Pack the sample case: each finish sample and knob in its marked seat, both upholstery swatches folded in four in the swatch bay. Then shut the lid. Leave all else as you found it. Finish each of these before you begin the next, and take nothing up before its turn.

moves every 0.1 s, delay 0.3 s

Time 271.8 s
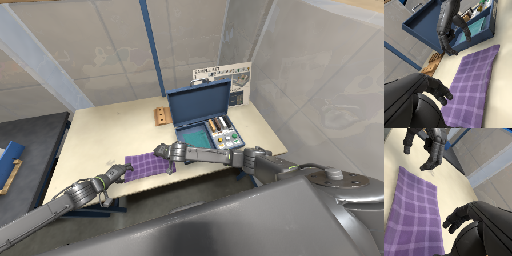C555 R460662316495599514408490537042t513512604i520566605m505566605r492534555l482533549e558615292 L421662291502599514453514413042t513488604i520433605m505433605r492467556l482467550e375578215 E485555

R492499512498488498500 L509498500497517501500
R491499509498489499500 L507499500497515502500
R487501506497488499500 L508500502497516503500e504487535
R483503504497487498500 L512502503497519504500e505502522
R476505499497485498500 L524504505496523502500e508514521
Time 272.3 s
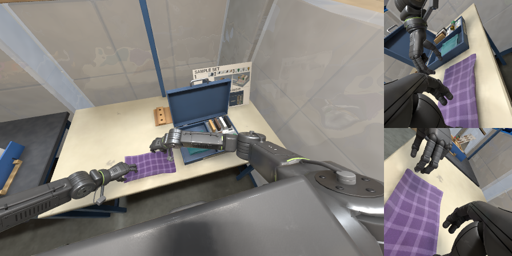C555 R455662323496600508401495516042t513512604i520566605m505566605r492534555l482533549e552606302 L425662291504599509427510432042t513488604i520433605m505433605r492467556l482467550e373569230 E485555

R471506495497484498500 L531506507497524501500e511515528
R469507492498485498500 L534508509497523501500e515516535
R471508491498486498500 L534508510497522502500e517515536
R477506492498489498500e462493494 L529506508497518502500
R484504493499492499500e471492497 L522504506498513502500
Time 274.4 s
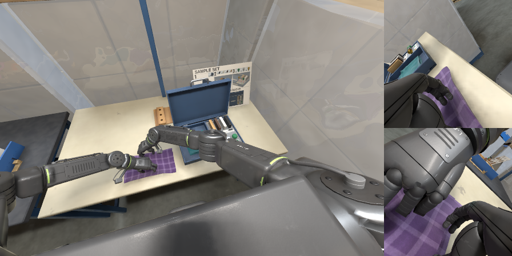C555 R436676324500600500402500480042t513512604i520566605m505566605r492534555l482533549e517600299 L442676300501600499402501480042t513488604i520433605m505433605r492467556l482467550e385580256 E485555

hold
Rt500501501m500501500
Rt500501501i500501500 L500503500t500499501i500500501
Ri500502500m500501500
Lm501499501
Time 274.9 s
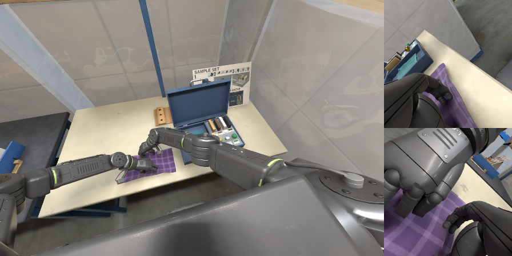C555 R435680325500600500402500480042t513512604i520566605m505566605r492534555l482533549e510599296 L441680301500600500402500480042t512489604i520433605m505434605r492467556l482467550e386584257 E485555

Rt500505500i500496500m500495500l501499501 Lt500495500i500505500m500505500
hold
Ri500495500m500495500 Li500506500m500505500
Rt500505500i500496500m500495500 Lt500495500i500506500m500505500
Ri500496500m500495500 Li500506500m500505500
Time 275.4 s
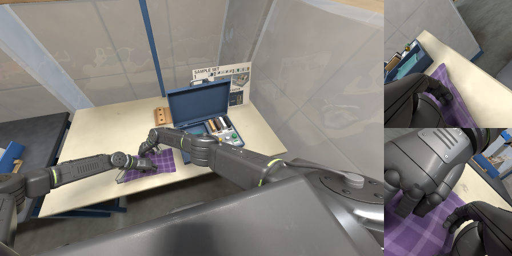C555 R435680325500600500402500480040t513512605i520565605m505564605r492534555l482533550e509599296 L441680302500600500402500480040t513488605i520435606m505435605r492467556l482467550e386584258 E485555

Rt500502500i500496500m500495500 Lt500495500i500506500m500505500
Rt500501500i500496501m500495500 Lt500494500i500506500m500505500
Ri500497501m500495500 Li500506500m500505500
R503504499t500501500i500496500m500495500 Lt500493500i500507500m500505500
Ri500494500m500495500 Lt500493500i500507500m500505500
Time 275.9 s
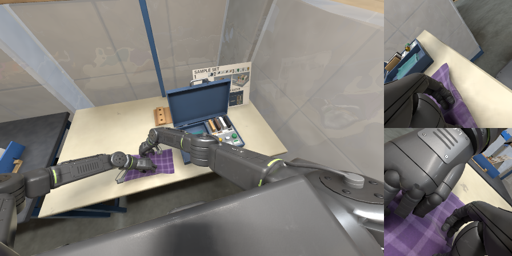C555 R435680325501600500402501480033t513513605i520559605m505557605r492534555l483533550e509599296 L441679302500600500402500480031t512486605i520442606m505443605r492467556l482467550e386584258 E485555

Rm500495500 Lt500492500i500507500m500505500
Ri500495500m500495500 Lt500492499i500507499m500505500
Ri500495500m500495500 Lt500492499i500507499m500505500
Ri500495500m500495500 Lt501492499i500506499m500505500
Ri500495500m500494500 Li500505500m500505500
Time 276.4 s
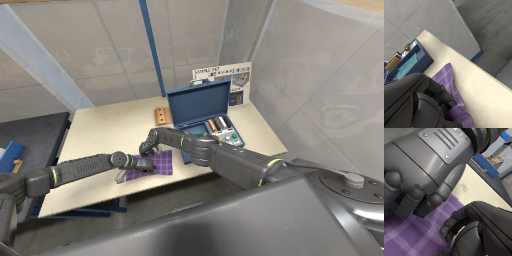C555 R435679325500600500402500480026t513512605i520553605m505550605r492534555l483533550e510599296 L441679302500600500402500480017t512481605i520452606m505450605r492467556l482467550e386584258 E485555

Ri500495500m500494500 Lt501498500i499505499m500506500
Ri500495500m500494500 Lt501496499i499502499m500501499
Ri500496500 Lt501488498i498503499m500504498r500500499
Ri500496500 Lt502481495i498505498m499507496r500500497l501500498
Ri500496499 Lt502477493i498507497m499509496
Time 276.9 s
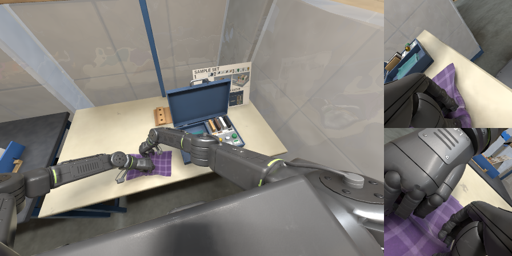C555 R435680325500600500402500480017t513513605i520545605m506541605r492534555l483533550e510599296 L441679302500600500402500480008t512478605i520460605m505455606r492467556l482467550e386584258 E485555

Rt500508499i499500500m500498499 Lm499509496
Rt500516498i499498499m499496498r500500499l500501499 Lr500500498l500500498
Rt501522496i498495498m499493496r500500497l500500498 Lm500509496r500500498
Rt501521495i498493497m499493496 Lt503480493r500500498l500500498
R502498499t501520495i498492497l500500498 L500498499r500500498l501499498
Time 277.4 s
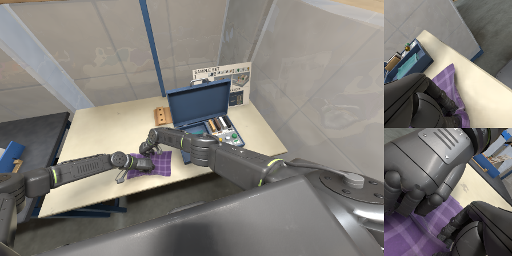C555 R435680325501600500402501480011t513515604i519540605m505537605r492534555l483533550e510599296 L441680302500600500402500480002t512474604i520462604m504456605r492467553l482467548e386584258 E485555

R502490499r500500498l501500498 L500490499m500508496r500500498e496490502
R503480498i498492496r500500498 L500480500t502480493i497507497r500500498l500499498
R503472497t501518495i497492496r500500498l501500498 L501472501m500508496r500499498
R504474495r500500498l500500498 L502474500
R503483496r500500498 Ll500499499
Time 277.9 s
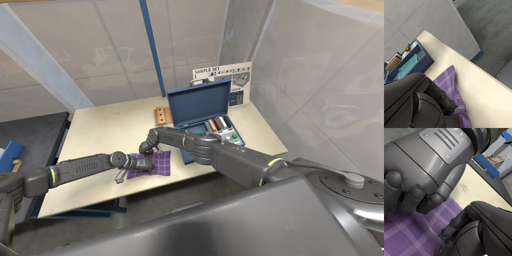C555 R436678324501600500402501480000t514525604i520538604m504535604r492534552l483533547e513600296 L441678301500600500402500480000t512472604i520462604m505459604r492467550l483466545e386583257 E485555

Rt501516495r500500498l500500498 L501493499r499499499
Rr500501498
R501499499l500501499
Lr500499499
Rr499501499
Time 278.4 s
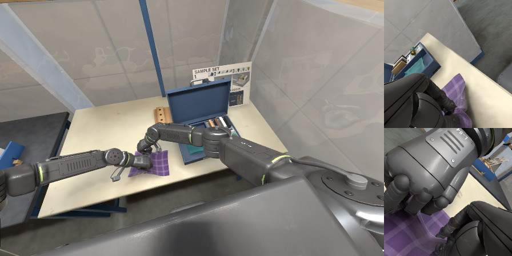C555 R436670324500600500402500480000t514526604i521539604m504535604r492533549l482533544e521599302 L441670301500600500402500480000t512472604i519461604m507459604r492465548l482465543e383577257 E485555

Rl500501499
Rr500501499 Lr500499500
R502499498r500501499
Rl500501500
Rr500501500
hold
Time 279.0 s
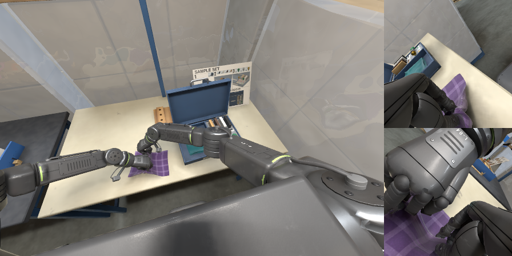C555 R436670323500600500402500480000t514526604i522539604m504535604r491535547l482534543e521599302 L441670301500600500402500480000t512472604i519461604m507459604r492464547l482465543e383577257 E485555

hold
R502487499503500502500 L501487499503500499500
R502474498505500504500e520492515 L501473498507499498500
R503457497508500507500 L501456497511499497500
R504447496510500509500 L502445496514499497500e480469474
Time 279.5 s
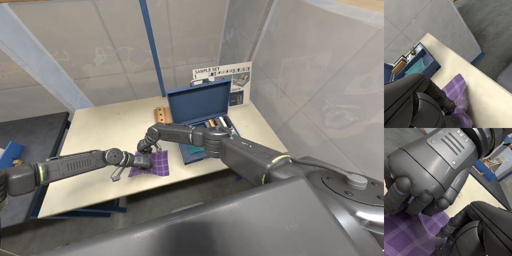C555 R436670323500600500402500480000t514526604i522539604m504535604r492536547l482535543e522599302 L441670301501600500402501480000t512472604i519461604m507459604r492464547l482465543e383577257 E485555

R506441497511500510500 L505439498515499496500e482469473
R510440500511500510500 L511440502515498495500e486470478
R523452509509499509500 L526455511511498496500e497483500
R537468519506498507500 L541473521507497497500e508497523
R548488527501497504500 L552492528502497498500
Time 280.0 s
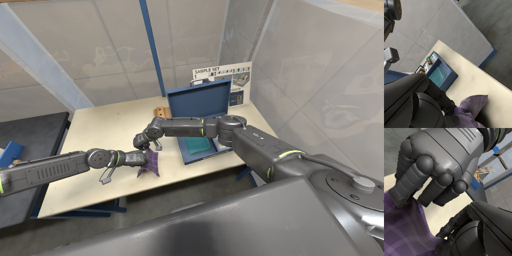C555 R437650323489598514402492480000t514526604i522539604m504535604r492536547l482535543e534595310 L442650301505598518403509479000t512472604i519461604m507459604r492464547l482465543e376566248 E485555

R553502532498496501500 L557504532499496498500
R554510533497495499500 L558511532497496498500
R553513532496495499500 L558513531497496498500
R554514531496495499500 L557513531497496498500
R554514530496496498500 L557514530497496498500
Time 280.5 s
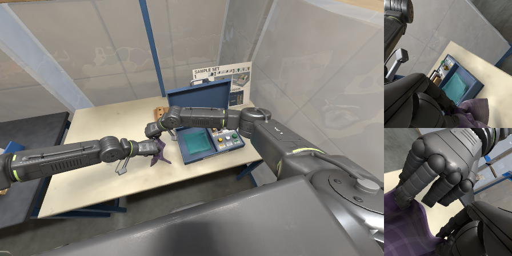C555 R453641333482597519404487475000t514527604i522539604m504535604r492536547l482535543e553590315 L460642312507597524404514475000t512472604i519461604m507459604r492464547l482465543e380565257 E485555

R555515528497497497500 L558515528497497498500
R555517525497497495500e519498496 L559517525497498497500
R556519522497498493500 L559519523497500496500
R556520520497499492500 L559520521497500495500
R555521519497499491500 L558522519496501495500e560512526
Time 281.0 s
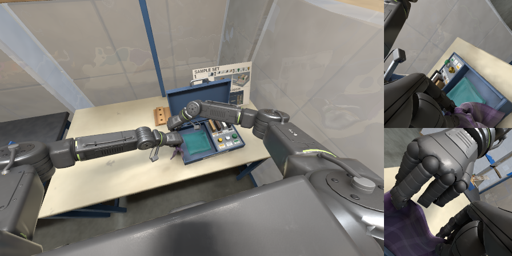C555 R477648346483598512405488470000t514527604i522539604m504535604r492536547l482535543e566590313 L484648325509598520406515470000t512472604i519461604m507459604r492464547l482465543e397578274 E485555

R554523518497500491500 L557524518496501495500e563515520
R549527516496500492500 L553528518496501496500
R544532514495500493500 L547532516495500496500
R532531510495500495500 L535531512495500496500
R521526506495500497500 L524527506496501497500
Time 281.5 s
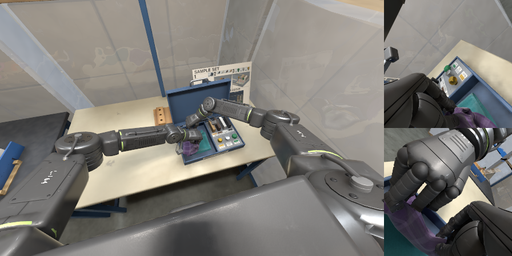C555 R501658355494600507405497469000t514527604i522539604m504535604r492536547l482535543e572589311 L509658334516598513406519470000t512472604i519461604m507459604r492464547l482465543e421586286 E485555

R510516503497500498500 L512517502e531521487
hold
L500502498
R500499498
hold
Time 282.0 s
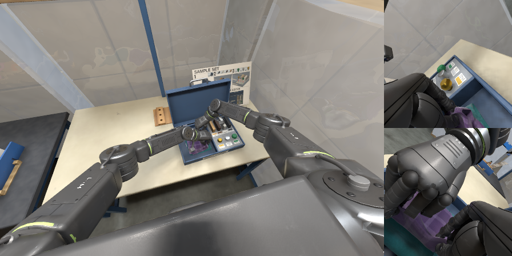C555 R512669358500600500405500469000t514527604i522539604m504535604r492536547l482535543e566593310 L522669338520598507407521470000t512472604i519461604m507459604r492464547l482465543e443598283 E485555

hold
hold
hold
R497499498 L498499498
R496499498
L498499498
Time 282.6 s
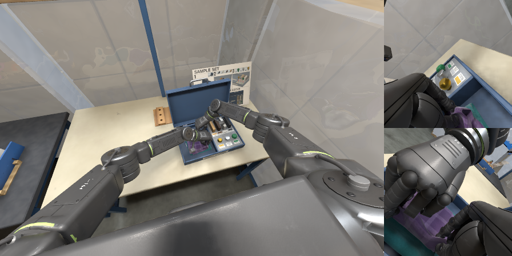C555 R513669358500600500405500469000t514527604i522539604m504535604r492536547l482535543e566593310 L522670338520598507407521470000t512472604i519461604m507459604r492464547l482465543e444600282 E485555

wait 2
L499499498
R500498498t500513496i496494498m500498498r500500501 Lt502483495i499505498m498505498r500500501
Rt499505498i499503500m501509500r500500503l500500502 L499498498t501494498i501493502m499495500l500501503
R500497498t499496500i499514501m501520501r500498506l501497504 Lt501505500i502485502m500486501r500502504l501502505
Rt499493501i500516500m501522501r500498507l501498504 L499497498t501509500i501483501m500484500r500502507l501502506
